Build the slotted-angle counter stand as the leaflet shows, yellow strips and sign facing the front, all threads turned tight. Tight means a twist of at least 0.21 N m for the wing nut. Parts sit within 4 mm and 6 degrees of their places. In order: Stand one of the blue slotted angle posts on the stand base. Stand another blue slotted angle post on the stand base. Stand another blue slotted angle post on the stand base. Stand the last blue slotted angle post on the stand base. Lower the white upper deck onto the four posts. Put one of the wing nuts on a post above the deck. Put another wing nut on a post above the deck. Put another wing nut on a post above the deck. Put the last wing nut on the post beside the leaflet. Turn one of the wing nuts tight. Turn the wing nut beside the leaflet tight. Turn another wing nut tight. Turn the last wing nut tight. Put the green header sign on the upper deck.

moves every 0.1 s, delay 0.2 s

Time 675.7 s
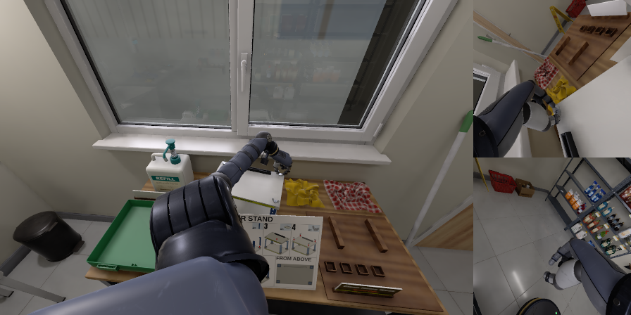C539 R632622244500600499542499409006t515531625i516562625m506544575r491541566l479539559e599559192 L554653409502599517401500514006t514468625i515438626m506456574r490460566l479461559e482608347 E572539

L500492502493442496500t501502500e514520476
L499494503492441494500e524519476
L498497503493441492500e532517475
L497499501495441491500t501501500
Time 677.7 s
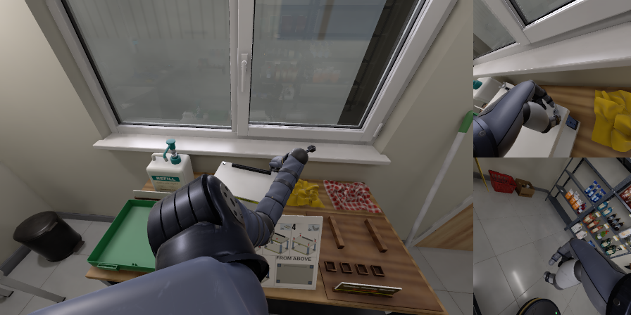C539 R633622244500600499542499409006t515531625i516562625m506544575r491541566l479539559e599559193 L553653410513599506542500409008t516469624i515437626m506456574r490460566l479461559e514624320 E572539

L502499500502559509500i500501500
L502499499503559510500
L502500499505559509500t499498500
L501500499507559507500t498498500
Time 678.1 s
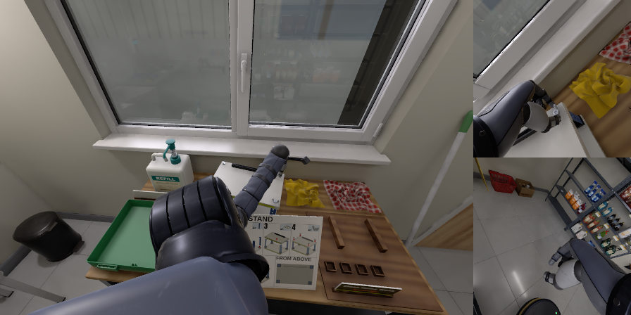C539 R633622244500600499542499409006t515531625i516562625m506544575r491541566l479539559e599559193 L554653410501600501457501410008t516470625i515438625m506456574r490460566l479461559e494625327 E572539

L500500498507558504500
R500500500 L498500499506556502500e488477525
L497500500505556500500t499497499
L498500500503556499500i500500501
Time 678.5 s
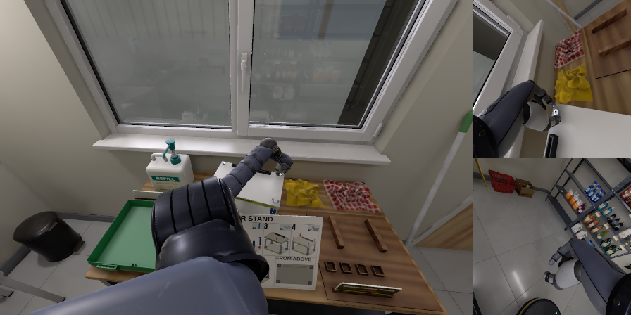C539 R633622244500600499542499409006t515531625i516562625m506544575r491541566l479539559e599559193 L554653409497599515401499484007t515469625i515438625m506456574r490460566l479461559e480614342 E572539

L499498501501539499500
L500497501499498499500
L501496501497462500500e486519483
L501493500495447500500t497498499i500500499e488524477
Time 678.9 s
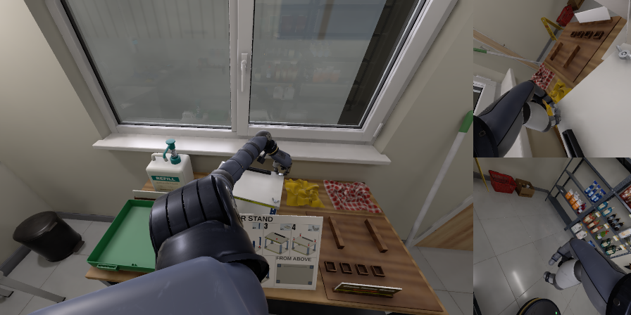C539 R633622244500600499542499409006t515531625i516562625m506544575r491541566l479539559e599559193 L554653409506598518406500535007t516469625i515438626m506456574r490460566l479461559e484607349 E572539

L502491501494444499500e498522478
L501491502493443497500t500501500e509521479
L500493503492442495500e520520478
L499496503493440493500t502502500
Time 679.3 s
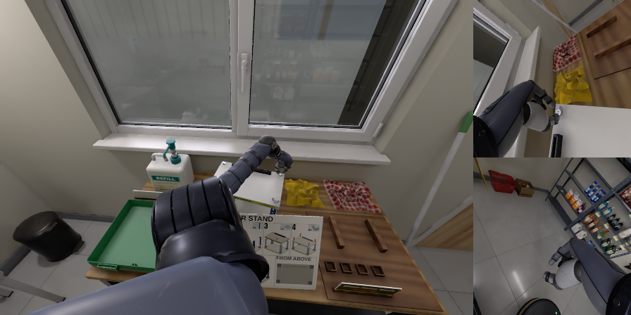C539 R633621244500600499542499409006t515531625i516562625m506544575r491541566l479539559e599559193 L554650410496599511408500461005t513467624i516438625m506456574r490460566l479461559e480615341 E572539

L498498502494440492500
L497499500496440491500t501501500
L497500499498441490500
L499501498501441491500
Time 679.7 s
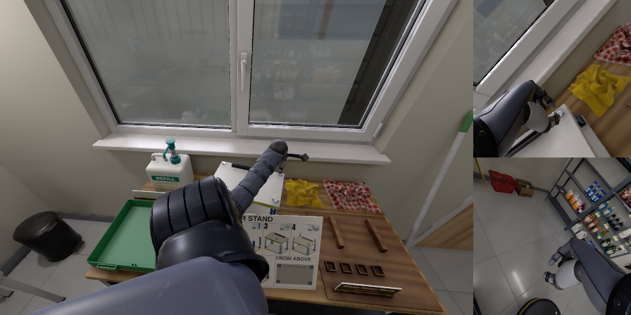C539 R633622244500600499542499409006t515531625i516562625m506544575r491541566l479539559e599559193 L553649410504600499470500405007t515469624i516438625m506456574r490460566l479461559e490623331 E572539

L500501498502440494500
L501500498502440496500
L502500498502441498500e550473506
L502504498501446500500
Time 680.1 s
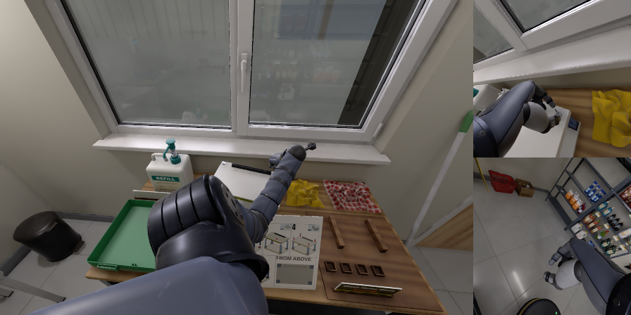C539 R633622244500600499542499409006t515531625i516562625m506544575r491541566l479539559e599559193 L553649410515598511562500422007t515469624i516438625m506456574r490460566l479461559e515622321 E572539

L502507498499451501500
L502507498499472501500
L500506500500510501500
L498507500500540501500
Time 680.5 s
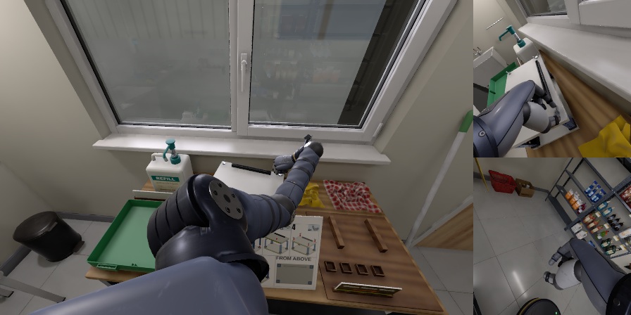C539 R632622244500600499542499409006t515531625i516562625m506544575r491541566l479539559e599559193 L553651409506598518597499474007t515469624i516438625m506456574r490460566l479461559e528611326 E572539

L497504500499554501500
L499501501498558502500e450531490
L501500503497559504500
L502500503497559506500
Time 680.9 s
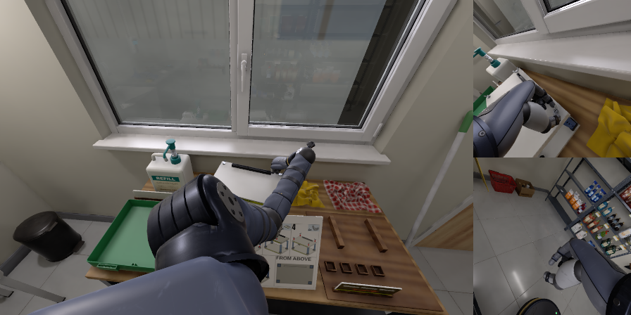C539 R633622244500600499542499409006t515531625i516562625m506544575r491541566l479539559e599559193 L553653410513598512567500426008t516469624i515437625m506456574r490460566l479461559e519620322 E572539

L502500502499559508500t498499500
L503500501501560509500e453495524
R500500499 L503500500503560510500
L502500499505559509500t499498500
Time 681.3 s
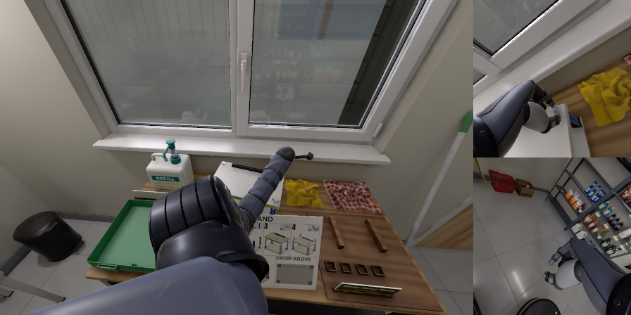C539 R633622244500600499542499409006t515531625i516562625m506544575r491541566l479539559e599559193 L554653410506600500487501401008t516470624i515437625m506456574r490460566l479461559e499626325 E572539

L501500498506559507500
L500500498507559505500i500501500
L499500499507558503500t499497500i500501501e485476525
L498500499506556501500
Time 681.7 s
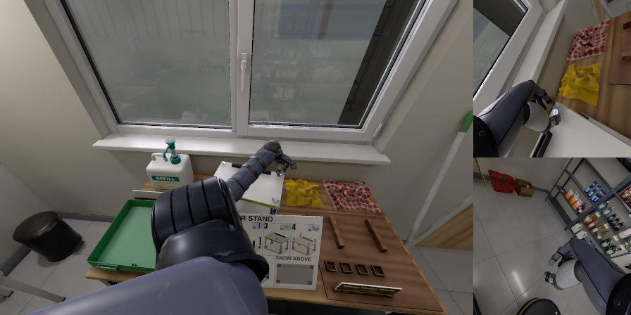C539 R633622244500600499542499409006t515531625i516562625m506544575r491541566l479539559e599559193 L554653409495600508416500446008t515470625i515437625m506456574r490460566l479461559e482619337 E572539

L498499500504555500500
L498499501503552499500
R501500501 L500498501501518498500t498498499i500502499
L502496500498475499500e496518484
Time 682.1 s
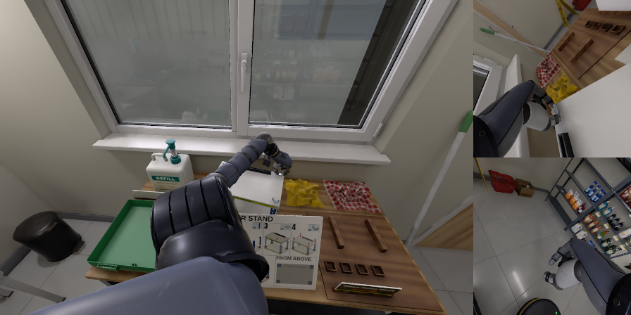C539 R633621244500600499542499409006t515531625i516562625m506544575r491541566l479539559e599559193 L554653409503598518403499525007t516468625i515437626m506456574r490460566l479461559e480609347 E572539

L501494500496451500500i500500499e493530473
R499500498 L501491501495444499500t498499499e498526475
L502491502493443498500t500501500e506522478
L501492503492442496500t501502500e517520478
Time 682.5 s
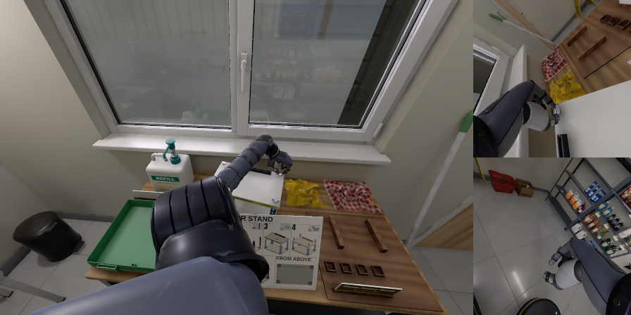C539 R633622244500600499542499409006t515531625i516562625m506544575r491541566l479539559e599559193 L554651409497599514402500479004t514467624i516439625m506456574r490460566l479461559e480615341 E572539

L500494503492441494500i500499500e526519476
L499497502494440492500
L497499501496440491500
L498499499497440490500
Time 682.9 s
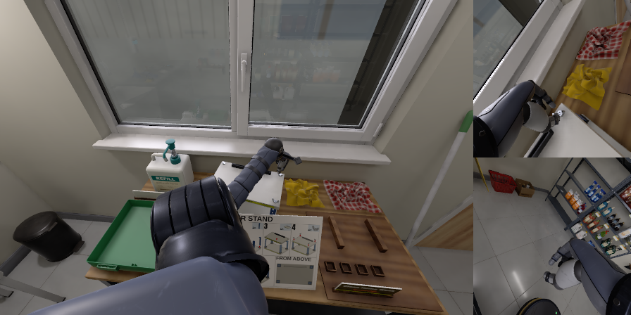C539 R633622244500600499542499409006t515531625i516562625m506544575r491541566l479539559e599559193 L554649410499600501442500418006t514468624i516439625m506456574r490460566l479461559e486621334 E572539

L499499498499441491500
L500500498501441493500
L500501498503440495500
L501501498503440497500e549477502
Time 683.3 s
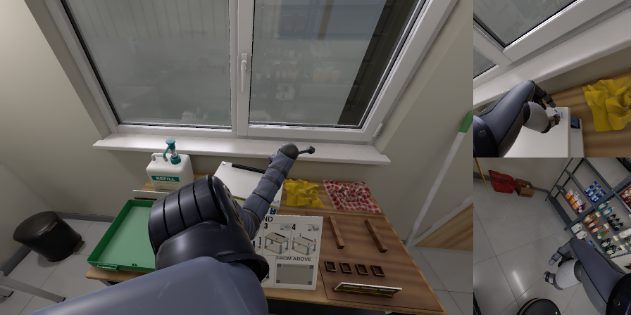C539 R633622244500600499542499409006t515531625i516562625m506544575r491541566l479539559e599559193 L553649410514599505536499407006t514469624i516438625m506456574r490460566l479461559e509625322 E572539

L502502498501444499500
L502504498500450501500
L502506499499456502500
L501503499499473502500
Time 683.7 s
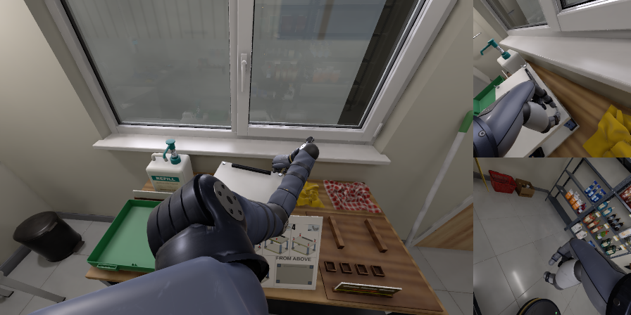C539 R633622244500600499542499409006t515531625i516562625m506544575r491541566l479539559e599559193 L553650410508598517592499462007t514469624i516438625m506456574r490460566l479461559e527613325 E572539

L500500499
L500500499500499500500
L500499499
L500500500500504500500
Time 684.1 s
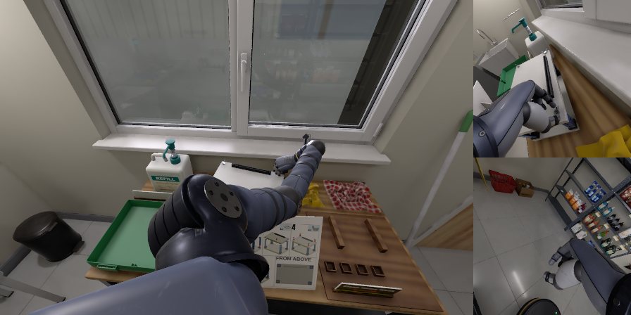C539 R633622244500600499542499409006t515531625i516562625m506544575r491541566l479539559e599559193 L553652409502598518599501485007t514469624i516438625m506456574r490460566l479461559e532605329 E572539

L499503501500521500500
L499506501500540499500
L498505500500551500500
L498502501499556501500e452536485
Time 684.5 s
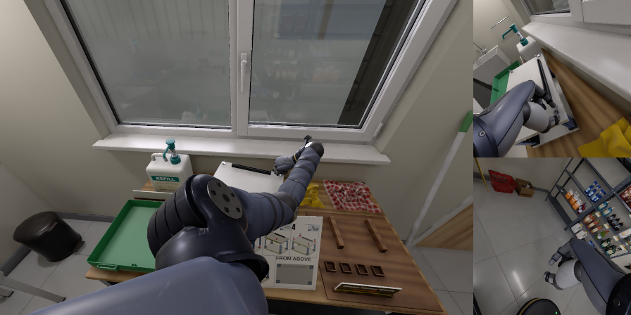C539 R632622244500600499542499409006t515531625i516562625m506544575r491541566l479539559e598559193 L553652409506598517594500465007t514469624i516438625m506456574r490460566l479461559e530609327 E572539

L500501502498558503500
L501500503498559505500
L502500503498559507500
L502500502499559509500e453498523
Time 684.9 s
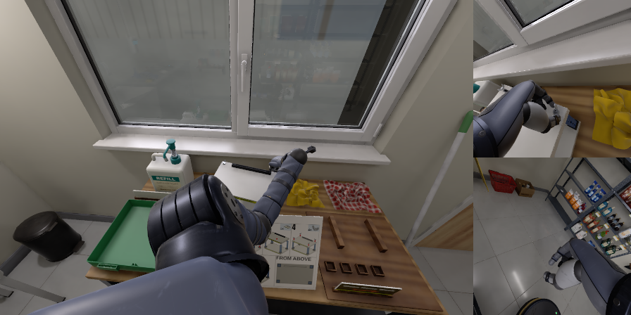C539 R633622244500600499542499409006t515531625i516562625m506544575r491541566l479539559e599559193 L553653410513599506538500407008t515469624i515437625m506456574r490460566l479461559e512624321 E572539

L503500501502559510500
L502500499504559509500
L502500499506559508500i500500501
L501500499507559506500t500498501
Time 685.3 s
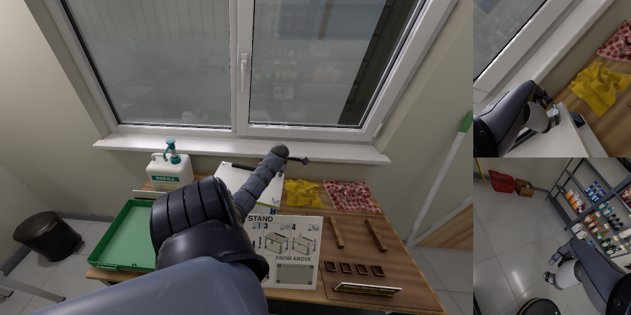C539 R633622244500600499542499409006t515531625i516562625m506544575r491541566l479539559e599559193 L554653410499600501453500411008t515470624i515438625m506456574r490460566l479461559e492624329 E572539

L500500498507558504500t499498500e480477526
L499500499506556502500t499497500
L498500500504556500500i500502499
L497500501503556499500t499497499
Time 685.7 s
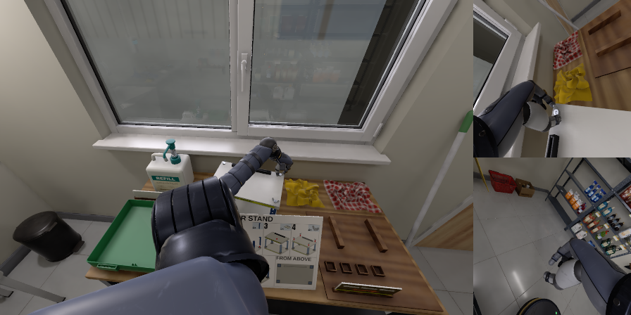C539 R633622244500600499542499409006t515531625i516562625m506544575r491541566l479539559e599559193 L554653409497599516401499488008t516470625i515437626m506456574r490460566l479461559e480613343 E572539

L498498501501531498500t499494499i500504499
L500497501498487499500t498494499e497508492
L501495501496456500500t498494499i500504499e494527475
L501492501495445499500t499491497i501507498m500500498r500500498l500500498e498529472
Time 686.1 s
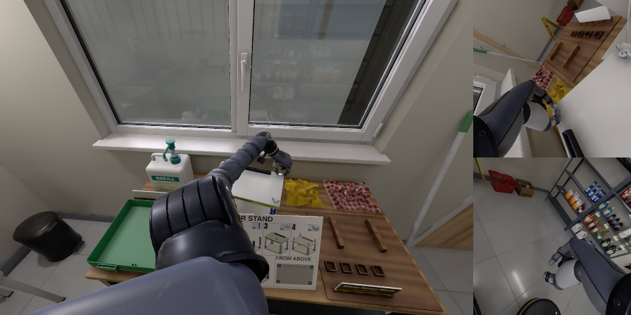C539 R633622244500600499542499409006t515531625i516562625m506544575r491541566l479539559e599559192 L554653409506598518405500533006t517469625i515439626m506456574r490460566l479461559e483606349 E572539

L502490502494442498500t500500499i500499500m500501500r500500501l500500501e505524476
L501491503492441497500t500503500m500500501l500500501e515521477
L500493504492440494500m500500501
L499496503493440492500
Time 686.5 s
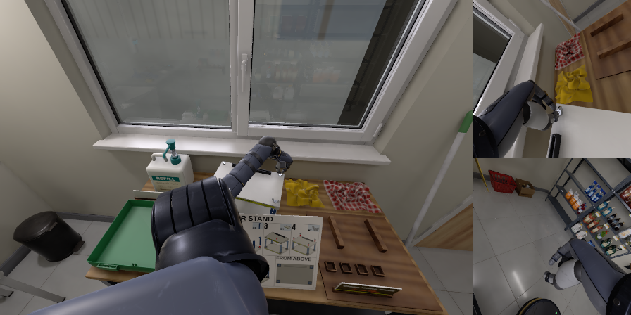C539 R633622244500600499542499409006t515531625i516562625m506544575r491541566l479539559e599559193 L554650410496600508415500447000t515464623i516442625m506457574r490460566l479461560e484619337 E572539

L497499502494439491500
L496499500497439490500
L497500499499440490500
L499500499501440492500
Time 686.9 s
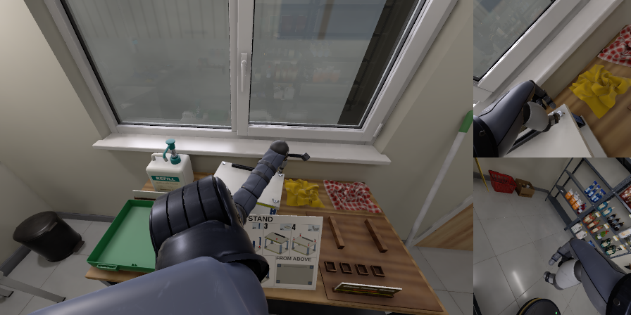C539 R633622244500600499542499409006t515531625i516562625m506544575r491541566l479539559e599559193 L553649410507600499486500401003t515467624i516440625m506456574r490460566l478461560e498625326 E572539

L500500498502440494500
L501500498503439496500
L502501498502441498500e547470510
L502504498501447500500
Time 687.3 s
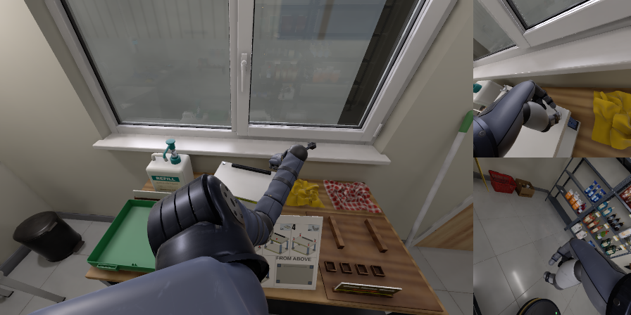C539 R633622244500600499542499409006t515531625i516562625m506544575r491541566l479539559e599559193 L553649410514598512567499425003t515467624i516440625m506456574r490460566l478461560e518621320 E572539

L501506499500453502500
L500508499499482501500
L499510499499519500500i499498501
L498512499499543500500i499497501
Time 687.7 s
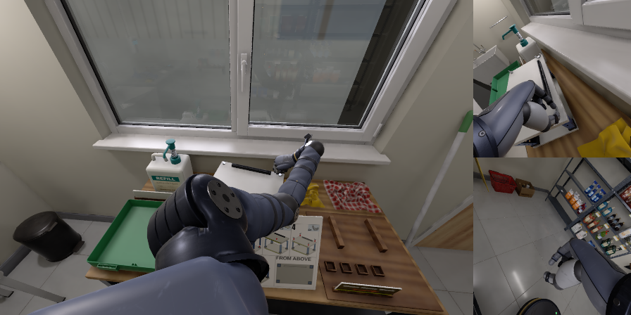C539 R633622244500600499542499409006t515531625i516562625m506544575r491541566l479539559e599559193 L553650410505598519597500476003t515467624i516441625m506456574r490460566l478461560e530609327 E572539

L499512500498554501500i499496502
L501512502496559503500i499495502e451531489
L502512502496560506500i499494502e449521501
L502512502496557507500i499493502e452512508
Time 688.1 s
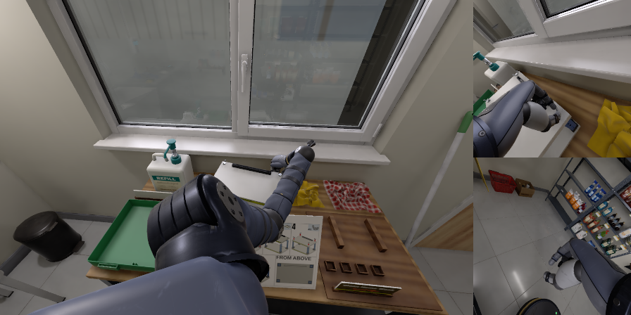C538 R633622244500600499542499409006t515531625i516562625m506544575r491541566l479539559e599559194 L553650411514598513564501423002t516467624i516443624m506456574r490460566l478461560e521620322 E572539

L501512501497550507500i499492502e459505512
L501512500498544507500t498499501i498491503
L501512500499541508500t497499500i498490503
L501512501501541508500t496499500i498490503
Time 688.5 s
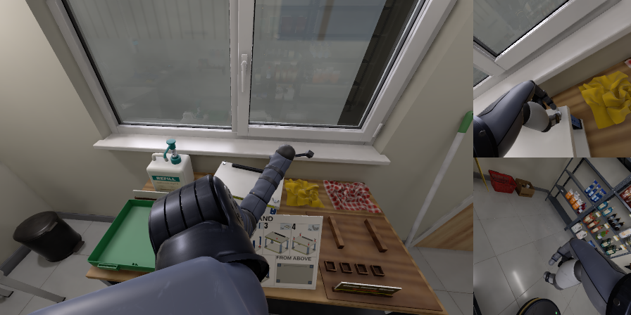C538 R633622244500600499542499409006t515531625i516562625m506544575r491541566l479539559e599559194 L554650411507600501484502401003t518467624i516443624m506456574r490460566l478461560e498625327 E572539

L500513501502541508500t494499499i498489502
L499513501502540507500i498488502
L499513502503539507500t490498499i498488502
L499512502503533505500t488498499i498488502
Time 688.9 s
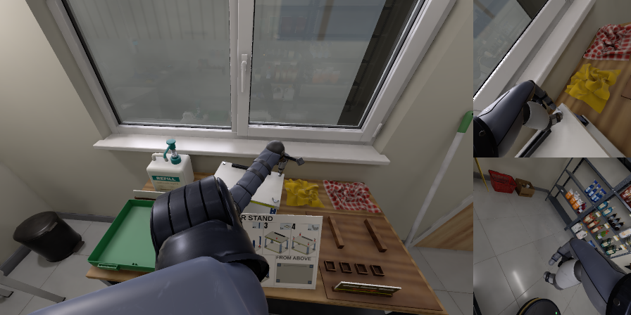C538 R633622244500600499542499409006t515531625i516562625m506544575r491541566l479539559e599559194 L554650411499600504437502422003t521467625i516443625m506456574r490460566l478461560e489623333 E572539

L497510505502519503500t486500499i499494501
L496505506t485501500i501504500
Lt483503500i501507499
Lt483504500i501507498
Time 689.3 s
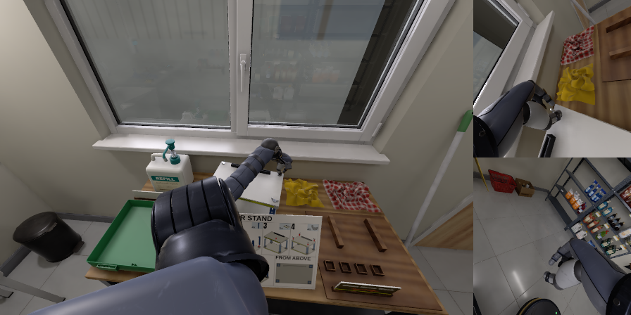C539 R632622244500600499542499409006t515531625i516562625m506544575r491541566l479539559e598559194 L554652410495599509413500451004t522463623i515432627m506456574r490460566l478461560e482618338 E572539

L495502506499499500500t482505500
L496498505498495499500t481506500
L496494505497491498500t481507499i500501500
R498499502 L495489505497488497500t481507499
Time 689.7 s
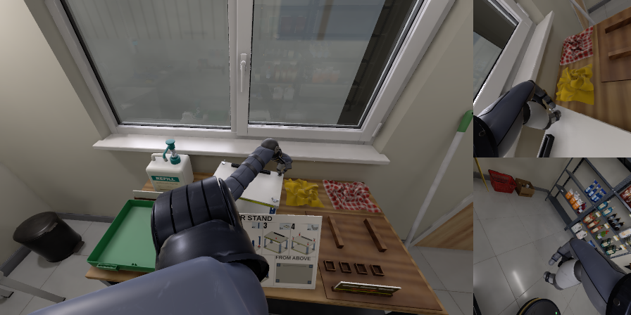C538 R632622244500600499542499409006t515531625i516562625m506544575r491541566l479539559e598559194 L554652410496600507414500450000t519462624i516439625m506456574r490460566l478461560e482618339 E572539

L495487505497482497500t483508499
L495489504497471497500
L495493503498460498500t488507499
L497497502499453500500t490507500
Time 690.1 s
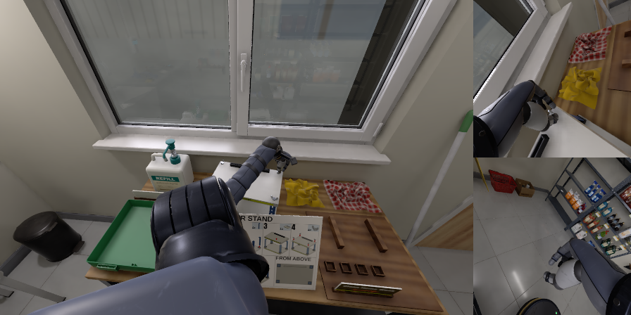C539 R632622244500600499542499409006t515531625i516562625m506544575r491541566l479539559e598559193 L554649409499600501427500431002t511465624i516440625m506456574r490460566l478461560e484620336 E572539

L497498502500451501500t492506500
R500500499 L500499500501455500500t510498501
L501499499501465501500t513495501
L502499499500482501500t512495500
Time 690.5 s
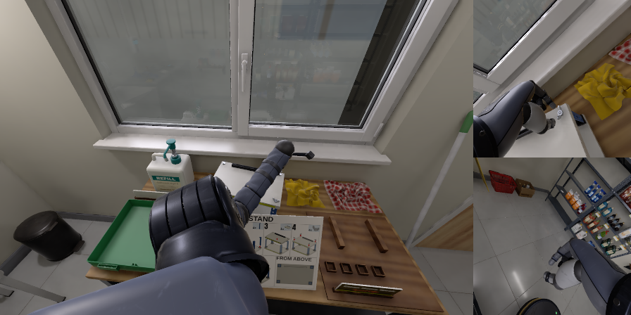C539 R633622244500600499542499409006t515531625i516562625m506544575r491541566l479539559e599559193 L554648410501600500493500400009t503472624i516440625m506456574r490460566l478461560e499623328 E572539

L501499500500494501500t506497500
hold
L499500500
hold
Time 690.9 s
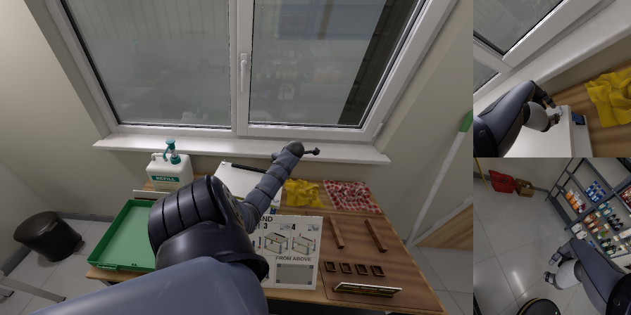C539 R633622244500600499542499409006t515531625i516562625m506544575r491541566l479539559e599559193 L554648410500600500510500400004t515467624i516440625m506456574r490460566l478461560e504623328 E572539

hold
R500500500 L499500499
hold
hold
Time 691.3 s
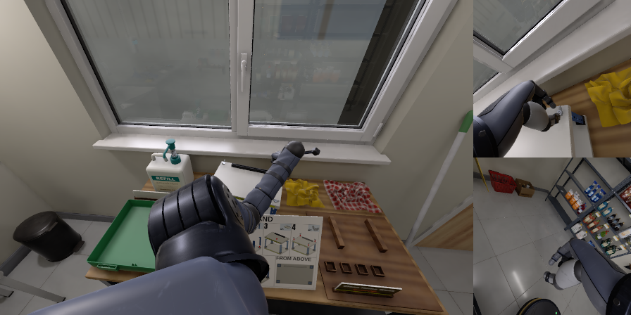C539 R633622244500600499542499409006t515531625i516562625m506544575r491541566l479539559e599559193 L554648410500600500510500400004t515467624i516440625m506456574r490460566l478461560e504623328 E572539

hold
R500500501 L499500500
hold
L499504501500501499500
